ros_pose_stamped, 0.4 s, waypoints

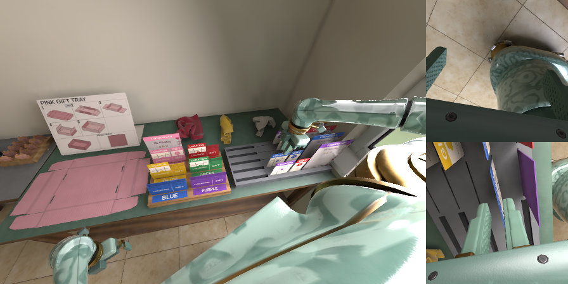R 281 -517 945, 0 0 -100, -93 37 0, 16. L 346 264 736, 0 0 -100, 0 -100 0, 110. Base. Head -32 48. Camera 114 -42 1431, 57 -35 -74, -53 -85 0
right_pose: {position: {x: 0.2812, y: -0.5166, z: 0.9445}, orientation: {x: -0.562, y: 0.827, z: 0.001, w: 0.003}}
right_gripper: {position: 0.0160}
left_pose: {position: {x: 0.3458, y: 0.2638, z: 0.7357}, orientation: {x: -1.000, y: 0.000, z: 0.000, w: 0.000}}
left_gripper: {position: 0.1100}
base: {forward: 0.0000, left: 0.0000, turn_left: 0.000}
head: {pan: -0.559, tilt: 0.837}

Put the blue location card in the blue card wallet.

right_pose: {position: {x: 0.2828, y: -0.5177, z: 0.9143}, orientation: {x: -0.562, y: 0.827, z: 0.001, w: 0.003}}
left_pose: {position: {x: 0.3459, y: 0.2638, z: 0.7357}, orientation: {x: -1.000, y: 0.000, z: 0.000, w: 0.000}}
base: {forward: -0.0001, left: -0.0001, turn_left: 0.000}
